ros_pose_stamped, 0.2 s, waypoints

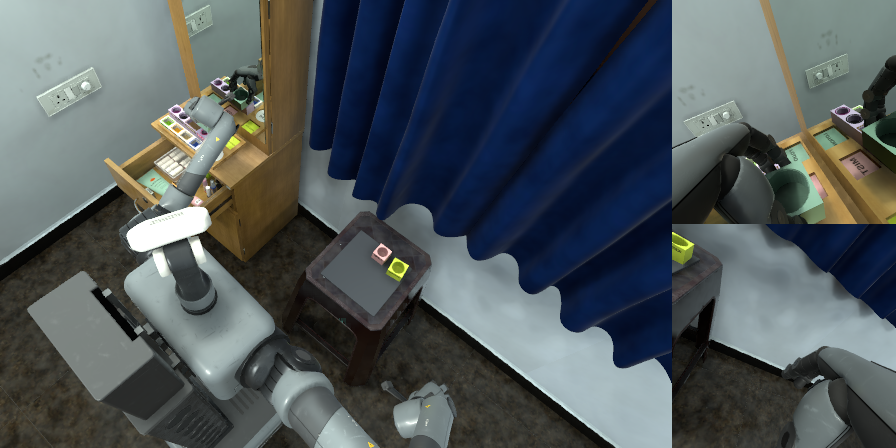R 338 -469 132, 0 0 -100, 97 -25 0, 96, tips 17 -13 122, 29 106 123, 6 107 125, -18 107 121. L 496 604 247, 31 8 -95, 6 -100 -6, 51, tips 17 -13 123, 27 -81 125, 6 -81 125, -14 -43 56. Base. Camera -47 -330 1365, 43 28 -86, 68 -72 11
right_pose: {position: {x: 0.3382, y: -0.4687, z: 0.1316}, orientation: {x: -0.790, y: -0.613, z: 0.000, w: 0.003}}
right_gripper: {position: 0.0960}
right_thumb: {thumb_x: 0.0168, thumb_y: -0.0127, thumb_z: 0.1219}
right_index: {index_x: 0.0291, index_y: 0.1060, index_z: 0.1235}
right_middle: {middle_x: 0.0056, middle_y: 0.1070, middle_z: 0.1246}
right_ring: {ring_x: -0.0180, ring_y: 0.1068, ring_z: 0.1211}
left_pose: {position: {x: 0.4957, y: 0.6039, z: 0.2467}, orientation: {x: -0.986, y: -0.027, z: -0.158, w: 0.034}}
left_gripper: {position: 0.0515}
left_thumb: {thumb_x: 0.0168, thumb_y: -0.0127, thumb_z: 0.1235}
left_index: {index_x: 0.0266, index_y: -0.0809, index_z: 0.1250}
left_middle: {middle_x: 0.0056, middle_y: -0.0805, middle_z: 0.1246}
left_ring: {ring_x: -0.0135, ring_y: -0.0425, ring_z: 0.0564}
base: {forward: 0.0000, left: 0.0000, turn_left: 0.000}

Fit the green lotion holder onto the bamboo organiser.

right_pose: {position: {x: 0.3384, y: -0.4688, z: 0.1316}, orientation: {x: -0.790, y: -0.613, z: 0.000, w: 0.003}}
left_pose: {position: {x: 0.5039, y: 0.6566, z: 0.2476}, orientation: {x: -0.986, y: -0.027, z: -0.157, w: 0.038}}
left_gripper: {position: 0.0370}
left_thumb: {thumb_x: 0.0176, thumb_y: -0.0231, thumb_z: 0.1226}
left_index: {index_x: 0.0267, index_y: -0.0758, index_z: 0.1248}
left_middle: {middle_x: 0.0056, middle_y: -0.0744, middle_z: 0.1228}
left_ring: {ring_x: -0.0135, ring_y: -0.0433, ring_z: 0.0564}
base: {forward: 0.0002, left: 0.0000, turn_left: 0.000}
